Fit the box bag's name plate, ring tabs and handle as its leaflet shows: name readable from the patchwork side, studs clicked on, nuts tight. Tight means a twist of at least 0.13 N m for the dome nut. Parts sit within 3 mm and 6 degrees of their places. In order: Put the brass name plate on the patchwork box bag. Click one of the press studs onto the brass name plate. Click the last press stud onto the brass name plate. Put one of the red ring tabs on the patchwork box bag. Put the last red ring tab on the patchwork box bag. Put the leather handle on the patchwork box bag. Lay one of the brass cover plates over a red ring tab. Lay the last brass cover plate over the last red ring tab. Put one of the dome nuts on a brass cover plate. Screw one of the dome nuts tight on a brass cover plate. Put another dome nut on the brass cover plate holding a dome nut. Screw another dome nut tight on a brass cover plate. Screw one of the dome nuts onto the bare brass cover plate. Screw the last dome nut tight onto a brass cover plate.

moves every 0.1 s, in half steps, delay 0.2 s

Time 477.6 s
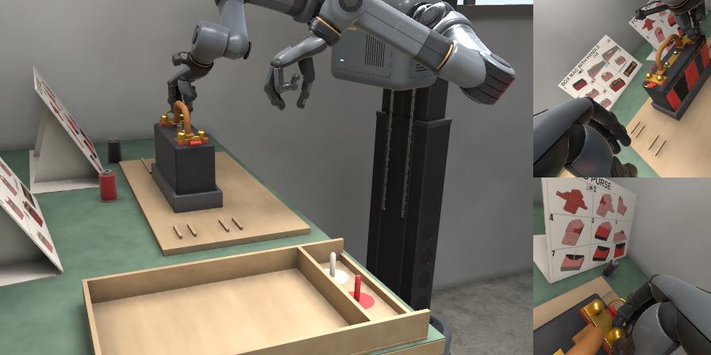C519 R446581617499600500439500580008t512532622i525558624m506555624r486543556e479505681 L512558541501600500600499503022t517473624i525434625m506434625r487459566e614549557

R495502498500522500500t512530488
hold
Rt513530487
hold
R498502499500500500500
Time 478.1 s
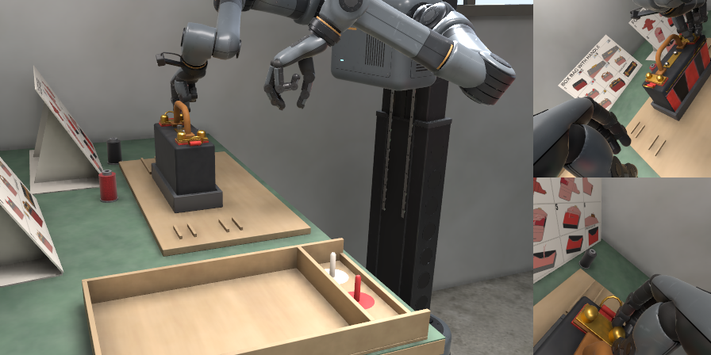C519 R446581617499600501463499593008t512533622i525558624m506555624r486543556e481509676 L512558541501600500600499503022t517473624i525434625m506434625r487459566e614549557

Rt514530487
hold
hold
Rt510522492i499488495m500491495
Rt503507499i500496499m500498499
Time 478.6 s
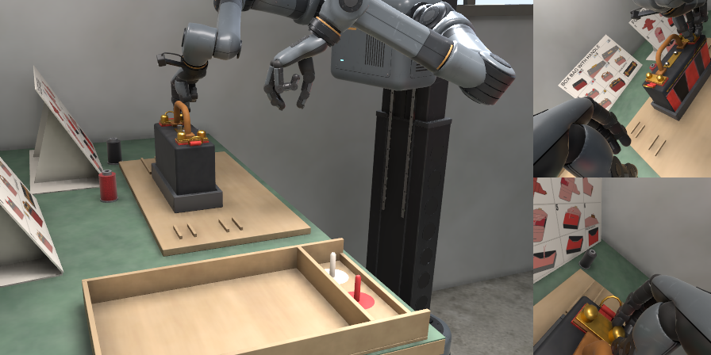C519 R447581617499600501462498593008t513533623i525559624m506555624r486543556e481508676 L512558541501600500600499503022t517473624i525434625m506434625r487459566e614549557

Rt499499500i500501500m500501500
Rt499499500m500502500
Rt500498499i500501499m500503500
R496500498t501498499i500502499m500503500
Rt502494500i501506500m500510501r500499502
Rt503495501i501506500m500512501r500499505
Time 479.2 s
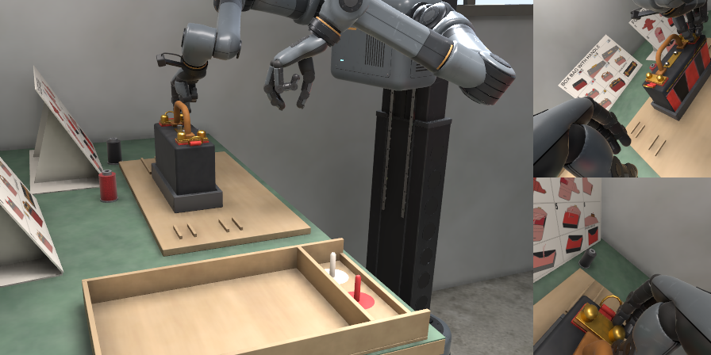C519 R447581617499600501463499593012t513530623i525561625m506556624r486543556e481509676 L512558541501600500600499503022t517473624i525434625m506434625r487459566e614549557

Rt503498501i500504500m500512500r500497506
Rt502501501i500501500m500507500r500498506
R500498500m500500501r500499505
R498494499m500497500r500500504
R498490499498492499500m500497500e504480500
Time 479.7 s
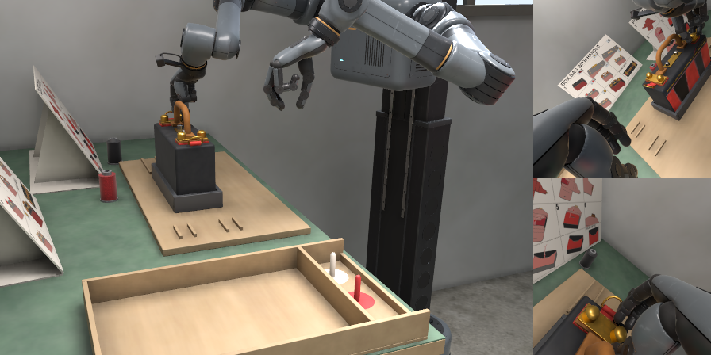C519 R446581616499600501463499593026t516526623i525567624m506570624r487540562e481509676 L512559540501600500600499503022t517473624i525434625m506434625r487459566e614549557

R498492499498458499500e499460522
R500496500498424499500e487454547
R503500503498412499500
R502500505498410499500
R501502503500408500500
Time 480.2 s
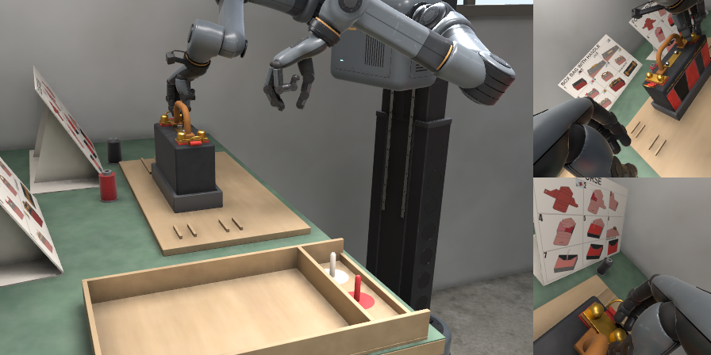C519 R446580616499600500436499577023t516527624i525567624m506567624r487540566e480502681 L512559540501600500600499503022t517473624i525434625m506434625r487459566e614549557

R502502501498408499500
R502502501498410499500
R502500501498410499500
R501500503498408499500e492502580
R499500502498418499500
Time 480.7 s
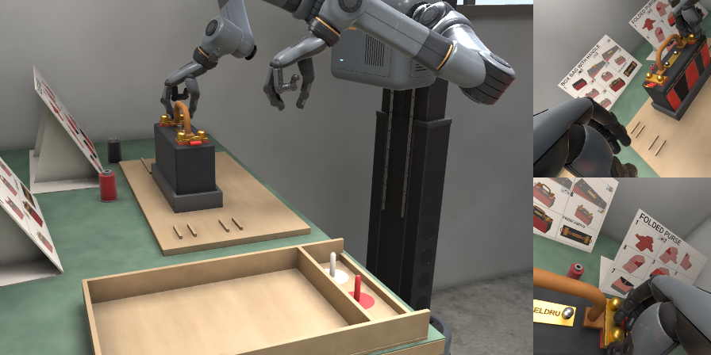C519 R446580616499600500400499501023t516527624i525567624m506567624r487540566e474497701 L512559540501600500600499503022t517473624i525434625m506434625r487459566e614549557

R499500502498452499500
hold
R498500499
hold
hold
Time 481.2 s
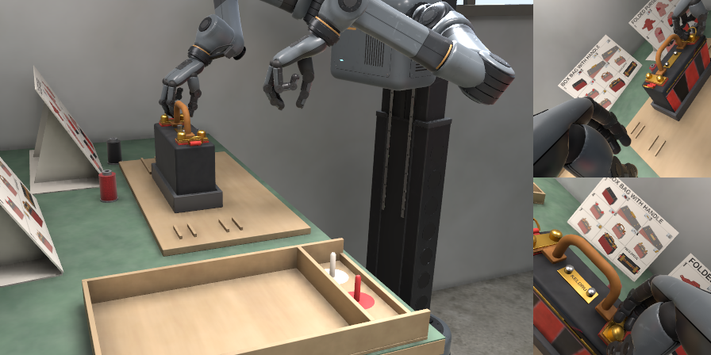C519 R446580617499600500415499447023t516527624i525567624m506567624r487540566e473498715 L512558541501600500600499503022t517473624i525434625m506434625r487459566e614549557

hold
R498504499t501502500m500499500
R498508499501498498500t501508498i500497499m500497499r500501499
Rt502517495i499492498m500493498r500500497
Rt503527490i499487496m500489495
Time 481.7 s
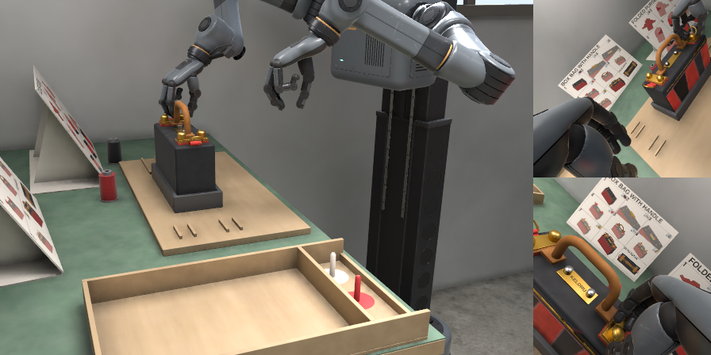C519 R446580617500600499415499448023t516527624i525567624m506566624r487540566e473498715 L512558541501600500600499503022t517473624i525434625m506434625r487459566e614549557

Rt503527489i499487496m500488495r500500497
Rt504527489i499488496r500500497
Ri499487496m500492497r500500497
R497500497500504500500t504527489i499486496r500500497
R497502497500520500500r500500497
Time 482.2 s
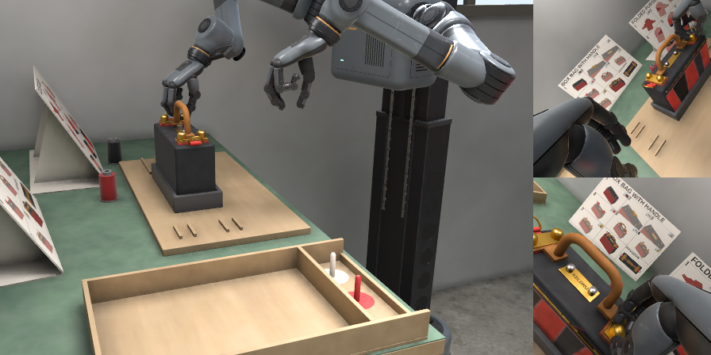C519 R446581617500600500415500447009t516535622i525563623m506558622r487540562e473498715 L512558541501600500600499503022t517473624i525434625m506434625r487459566e614549557

R497502497500536500500e502494470
R496502498502544501500t505527488r500501498
R496502498502548501500
R496502498500548500500
R496502498500546500500t510527488m500491496r500501499
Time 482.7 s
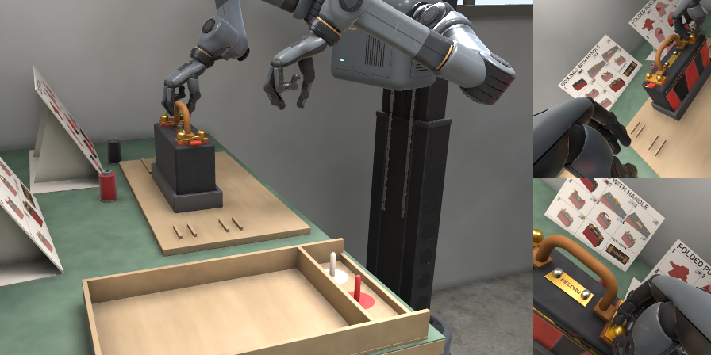C519 R446581617500600499406500467008t513535622i525562624m506559622r487540558e473497710 L512558541501600500600499503022t517473624i525434625m506434625r487459566e614549557

R496502500502548501500e507498455
R496502500502548501500
R496502500502548501500t512527488r500501499
R495502502500544500500 L497500501
R496502505500528500500
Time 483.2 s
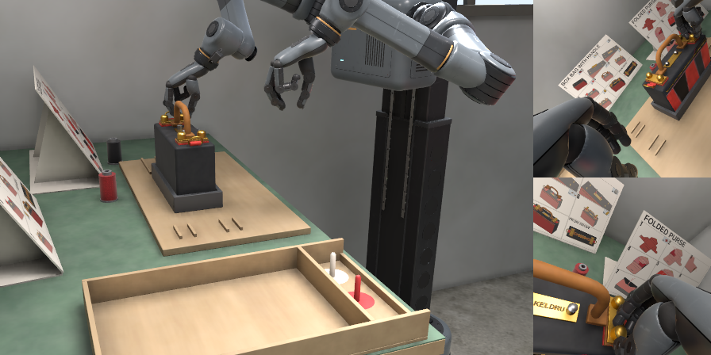C519 R447581616500600499400500510009t511535622i525560623m506560623r487542557e475498699 L512558540501600500600499503022t517473624i525434625m506434625r487459566e614549557

hold
hold
R497500507503504499500t505528487i499489496m500485493
Rt501527488m500485494
R499500508500502500500
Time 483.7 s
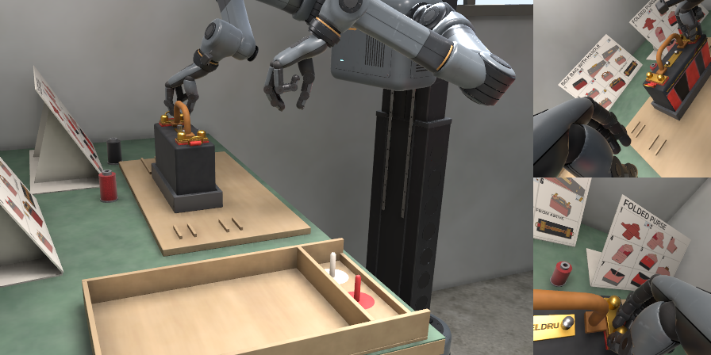C519 R446581615500600499404500529006t522537622i525558623m506561623r486543556e475499694 L512559540501600500600499504022t517473624i525434625m506434625r487459566e614549557

hold
R500500504500500500500t499527488m500485493
hold
hold
hold
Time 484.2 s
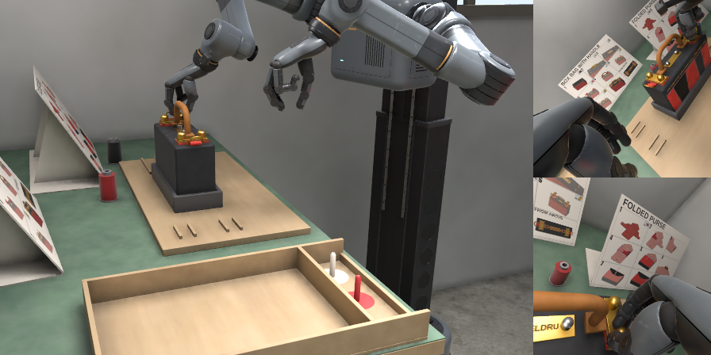C519 R446581615500600499405500530006t522537622i524558623m506561624r486543556e476499694 L512559540501600500600499503022t517473624i525434625m506434625r487459566e614549557

Rt499523490i499492497m500487494
R500500504t499510497i500497499m500494498 L501498503
Rt500499500i500501500m500501500
Rt500499500i500501500
Rt500499500i500502500m500502500
Rt500499500i500502500m500502500
R501500503t500497500i500503500m500504500
Rt499496500i500503500
Rm500501500
Rm500499500
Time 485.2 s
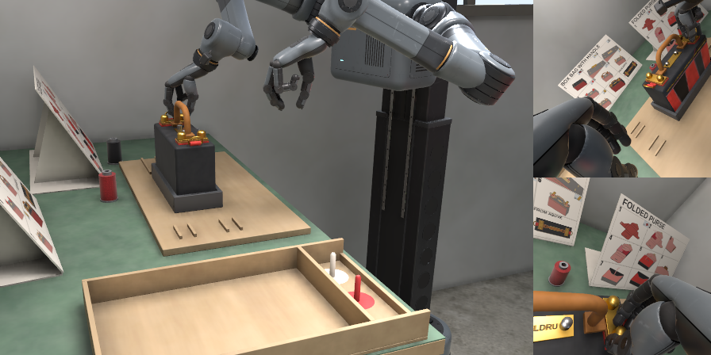C519 R446581616500600500405500530015t522533623i525562623m506565624r486543556e476499694 L512559540501600500600499503022t517473624i525434625m506434625r487459566e614549557

Rt500500499m500498500
R499496502
R498492504500498500500t500501500
R498494504500472500500t499498501r500499502
R498498504498440499500i500499500m500501500
R500500504498422499500t498498500i500500501r500499504e490492570
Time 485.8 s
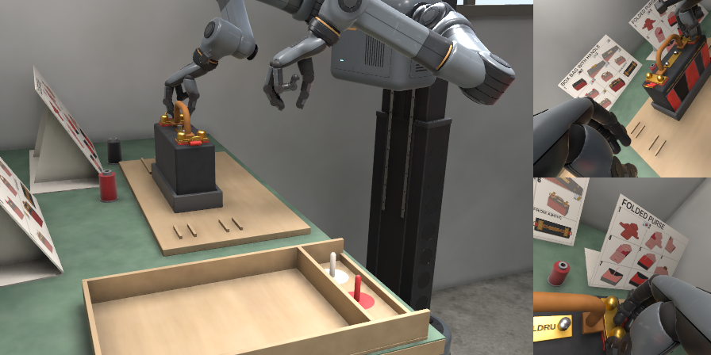C519 R446580616500600500405500530017t522531622i525564623m506565624r486543556e476499694 L512559540501600500600499503022t517473624i525434625m506434625r487459566e614549557

R500502504498420499500r500499504
R501500503500446500500t498499500i500501500 L499500502
R501502503500478500500t498499500i500502500r500499504
Rr500499504
Rt498499501m500501501r500499504
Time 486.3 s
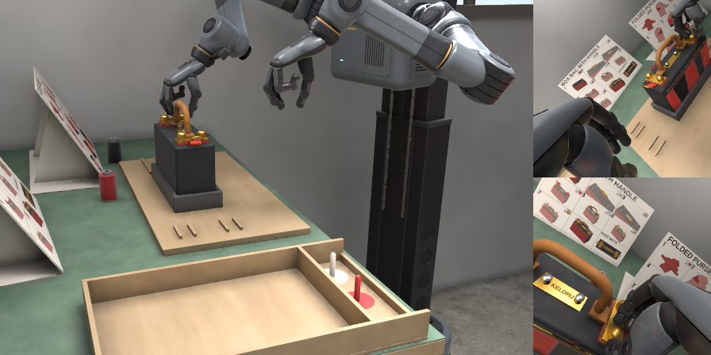C519 R446580617500600500404500471019t520529623i525564624m506565624r487541561e473498710 L512558541501600500600499503022t517473624i525434625m506434625r487459566e614549557

Ri500501501r500500503
hold
Rt500502500m500499500
R500504500t500501500i500499500
R501506498t500506500i499494500m500495500
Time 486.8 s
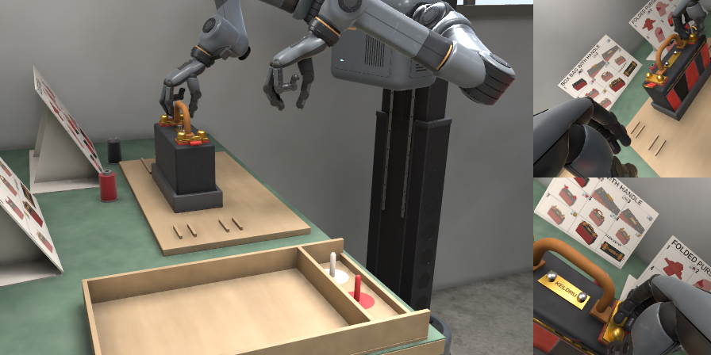C519 R446580617500600500405500469023t517527624i525566625m506567625r487540566e473498710 L512559541501600500600499503022t517473624i525434625m506434625r487459566e614549557

Rm500495500
Rt500506500i499494500m500495500
Rt500500499i499493499m500494499
Ri500498499m500495500
Ri500498499m500497500
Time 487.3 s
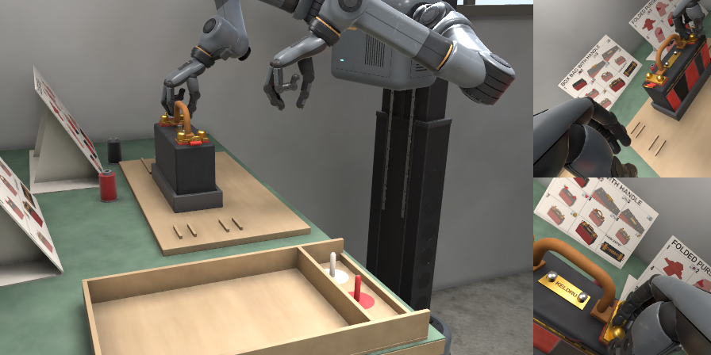C519 R446581617500600499405500469015t517531624i525562625m506561625r487540566e473498710 L512558541501600500600499503022t517473624i525434625m506434625r487459566e614549557

Rt501514497i499493498m500498499r500500499
Rt503527492i499487496m500493496r500500497
Rt504536485i498482493m500488492
Ri498481493m500487493r500500497
Rt504532486i498480492r500500497
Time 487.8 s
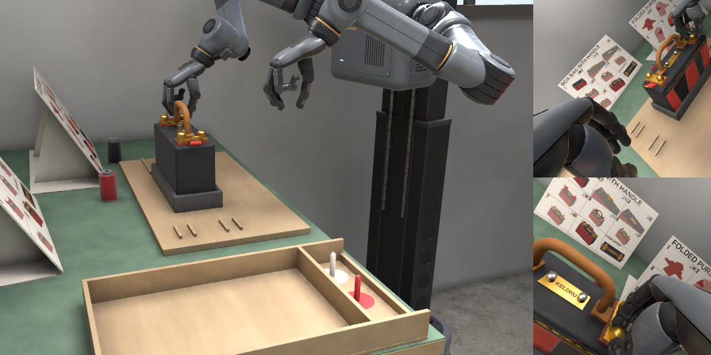C519 R446581617500600499405500469011t517532624i525561625m506558624r487540565e473498710 L512559541501600500600499503022t517473624i525434625m506434625r487459566e614549557

hold
R497504501503508499500r500500497
R497504501503526499500
R497504501503540499500r500500497e506494463
R497504501500544500500
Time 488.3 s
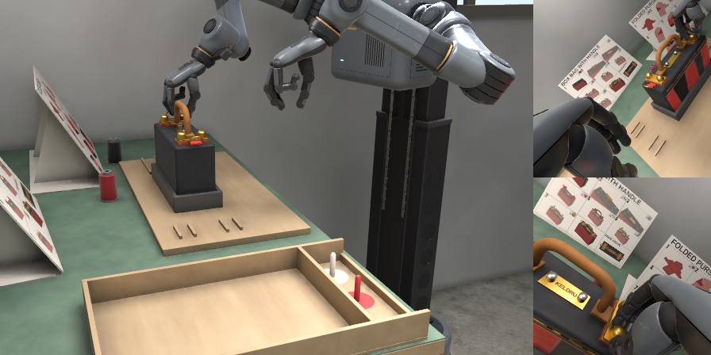C519 R446581617500600499404500471009t516533624i525560625m506557624r487540561e473498710 L512558541501600500600499503022t517473624i525434625m506434625r487459566e614549557

R499502502502546501500
R499502502503548499500t509533485i499483493r500501499
R499502502501546498500
R498502504500546500500t513533486m500485492r500501499
R498502504502542501500
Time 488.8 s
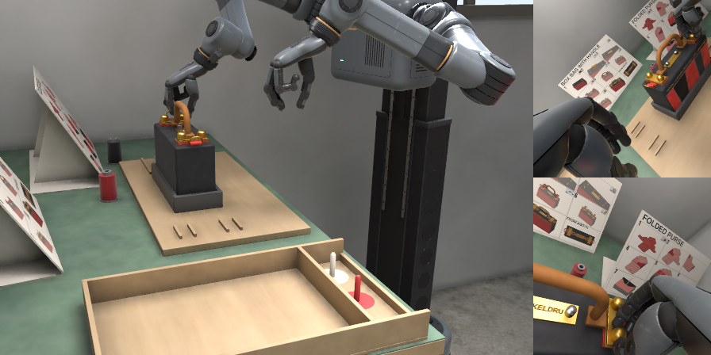C519 R446581616500600500401500512008t511533623i524558625m506558624r487541558e474498699 L512559540501600500600499503022t517473624i525434625m506434625r487459566e614549557

R501498503500482500500t513533485i499486494r500501499
hold
hold
hold
hold
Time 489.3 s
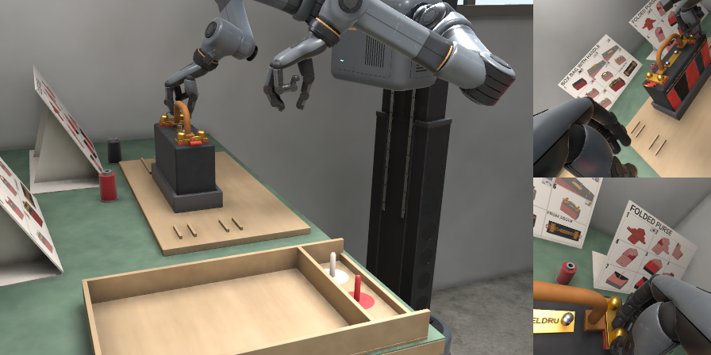C519 R446581616500600499402500521009t514533624i524558624m506559624r487542557e474500697 L512559540501600500600499503022t517473624i525434625m506434625r487459566e614549557

R499500502500514500500
R498500504500528500500e507500475
R499500502501532498500t511533485
R498500504501532498500
R498500504500524500500
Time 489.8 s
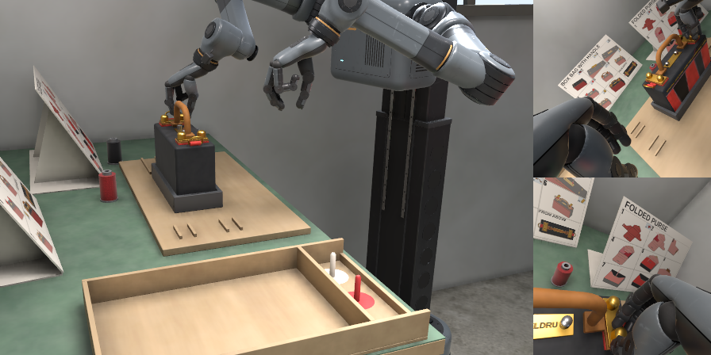C519 R446581616500600499405500530009t514533623i524557624m506559624r486542557e475500695 L512559541501600500600499503022t517473624i525434625m506434625r487459566e614549557

R498500504500516500500
R500500504500512500500m500483491
R500498504500510500500t502530486i499488495m500483491
R504500500500508500500t496520490i499488495m500489494
R507502494500506500500 L503500499
